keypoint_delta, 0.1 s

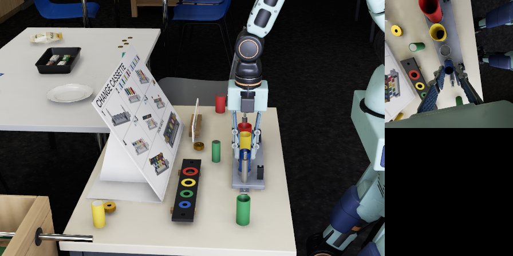R 125 665 1181, -1 100 0, 100 1 -9, 26. Base. Camera 1548, -1 45 89, 100 2 0

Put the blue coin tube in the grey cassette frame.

R500500500490500501510500499
